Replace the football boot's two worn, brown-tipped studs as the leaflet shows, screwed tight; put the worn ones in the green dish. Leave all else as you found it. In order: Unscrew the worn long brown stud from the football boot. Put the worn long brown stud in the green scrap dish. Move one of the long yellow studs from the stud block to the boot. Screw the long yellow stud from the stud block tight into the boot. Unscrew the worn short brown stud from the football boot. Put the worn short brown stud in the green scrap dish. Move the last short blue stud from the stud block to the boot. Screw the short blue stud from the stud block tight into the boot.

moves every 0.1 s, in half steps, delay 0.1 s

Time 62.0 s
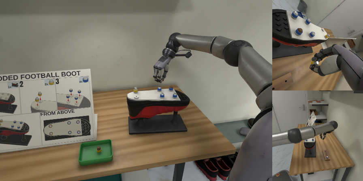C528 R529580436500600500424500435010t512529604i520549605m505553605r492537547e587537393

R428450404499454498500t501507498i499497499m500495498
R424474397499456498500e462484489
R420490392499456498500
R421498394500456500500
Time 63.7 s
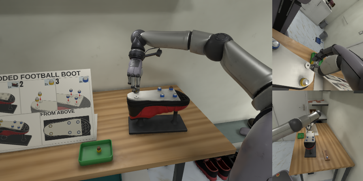C528 R501575398500600500477500403010t512528604i520549605m505553605r492537547e568532388

R502512499
R502512499
R500512497
R500512497
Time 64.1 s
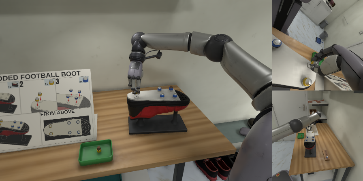C528 R501577398500600500477500403010t512528604i520549605m505553605r492537547e568532388

R500508497
R499506496
R498504494
R496504495
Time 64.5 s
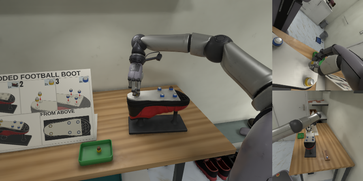C528 R501579398500600500477500403010t512528604i520549605m505553605r492537547e568533388

R498502497
R498502497
R500504497
R500504497
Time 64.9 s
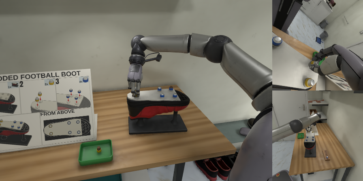C528 R501580398500600500477500403011t513528604i520549605m505553605r492537547e568533388

R499504498
R499502498500498500500
R499498498500500500500t501511497i499496499m500494498
Ri499495499m500493498
hold
Rt500511496
Rm499493497
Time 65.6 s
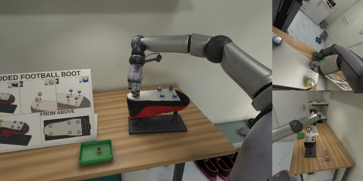C528 R501580398500600500477500403010t513529604i519549605m505553605r492537547e568533389

hold
Rt500509497i500496498m499494497
Rt500507498i500497499m500495498e502508503
Re503518508
R499500498500498500500e504526509
Rt500508498e504530509
R499500498500504500500e507528510
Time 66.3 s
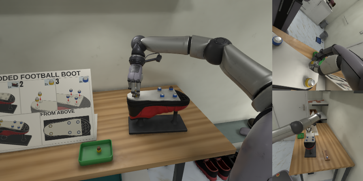C528 R501580398500600500477500403010t513529604i520549605m505553605r492537547e569536390

R500500497500522500500e524516512
R500500497500544500500t500509497i499496499m500494498
R500500497502576499500t500510496i499496498
R499500496502602499500t501512496i499495498m500493497
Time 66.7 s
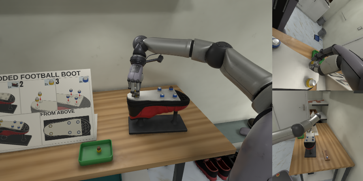C528 R501580398500600500466500406010t512529604i520549605m505553605r492537547e573539391

R499500496500618500500m500492497e605480504
R499500496500622503500
R498500497500624503500
R498500497500622503500
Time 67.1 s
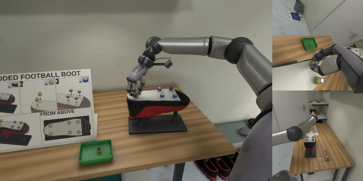C528 R501580397501600500415501447010t512529604i520549605m506553605r492537547e589535392

R498500497500616503500
R496500498500610503500
R497500500498608501500
R497500500500608500500
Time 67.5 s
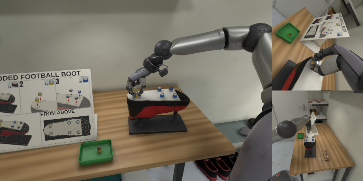C528 R500580397500600500401500516010t512529604i520548605m506553605r492537547e596522386

R497500500500612500500e427408425
R498500501500616500500t502510497
R498500501501622502500t502512496
R498500501501624502500e397468435
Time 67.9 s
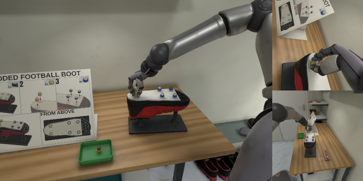C528 R500580397501600500433501574010t512529604i520548605m506553605r492537547e584505374

R498500501501624502500i498495498m499492497
R500500503500624500500
R501500502500622500500
R501500502500622500500
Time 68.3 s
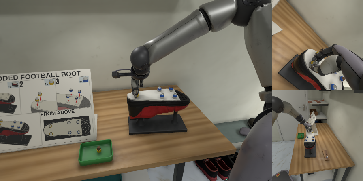C528 R499580398500600500503500600010t514528604i520548605m506552605r492537547e566501363

R503500500500622500500
R503500500500622500500e422558498
R503500500500622500500
R503498500500620500500
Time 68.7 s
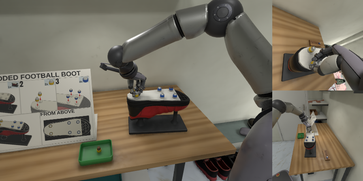C528 R499580398500600500571500570010t514528604i520548605m505552605r492537547e550508359

R503496498499594498500
R503494498499554498500
Rt499513496
R502494496t499509497i500498499m500496498
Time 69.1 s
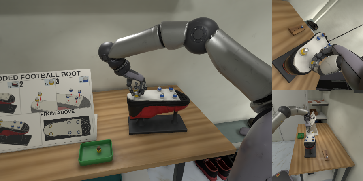C528 R500580398500600500598500518010t513528604i519548605m505552605r492537547e541519361

Rt499510497i500497500m500495498
Rt499512496i499496499m500494498
Rt499513495i499495498m500493497
R500498497500500500500i499495498
hold
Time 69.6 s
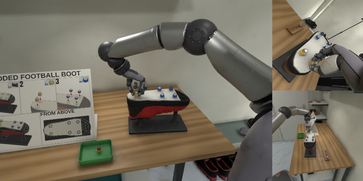C528 R500580398500600500599500515010t513528604i520548605m506552605r492537547e541519361

Rm499493497
hold
hold
R500498497
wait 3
R502496496500496500500t500508498i499497499m500495498
R502494496501490502500t500502500i500499500m500499500
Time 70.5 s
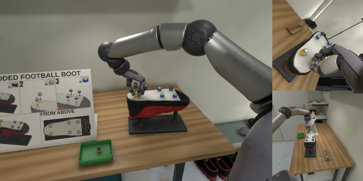C528 R499580398500600499599500516010t513529604i520548605m505553605r492537547e541519361

R502494496501474502500t500499500i500501500m500501500
R502496496501454502500t500498500i500502500m500503500
R502496496500426500500t499497500i500504500m500504500
R501498494500402500500e548440484
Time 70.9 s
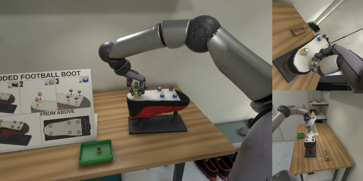C528 R500580398500600500596500529014t513526604i520550605m505554605r492537547e543516360

R502498496500386500500t500498500m500501500
R501498494500380500500e575440497
R502498496500380500500t500499500i500503500r500499503
R501498494500380500500t500499500r500499504e590460518
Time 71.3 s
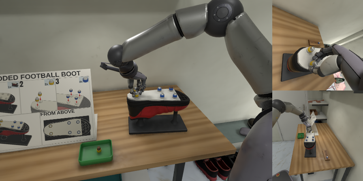C528 R500580398500600500558500581019t513524604i520553605m505557605r492537547e552505358

R499500496501380502500r500498505
R499500496501380502500t500499500i500501500r500498505e599486543
R502500496500380500500r500499504
R502500496500380500500
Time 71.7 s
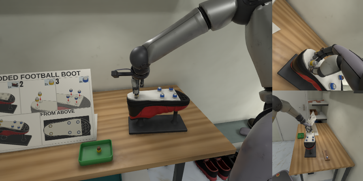C528 R500580398500600500487500599021t513523604i520556605m505557605r492534552e568500362

R502500499500380500500e603544575
R502500499500380500500t500499500r500500501e601574589
R500500500500384500500e590600595
R501500502498388501500
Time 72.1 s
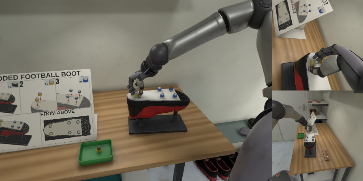C528 R500580397501600500423501564022t513523604i520556605m505557605r492534555e587506374

R501500502498388501500
R501500502500386500500
R501500502501384502500
R500500500500380503500
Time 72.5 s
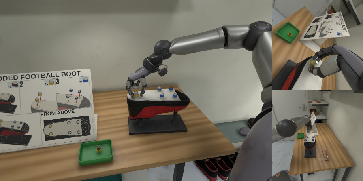C528 R500580397501600500400501500022t513522604i520556605m505557605r492534555e595525388

R500500500500378503500
R499500498498378501500e414544512
R498498497500378500500
R498500497500380500500
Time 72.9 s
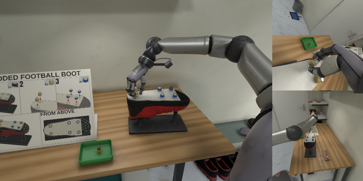C528 R501581398500600500426500433022t513522604i520556605m505557605r492534555e586535392

R499498496500408500500
R499498496500448500500
hold
hold
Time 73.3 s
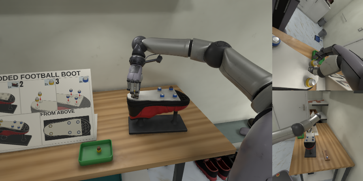C528 R500581398500600499475499403022t513522604i520556605m505557605r492534555e570539391

hold
hold
hold
Rt500505500i500495500m500495500
hold
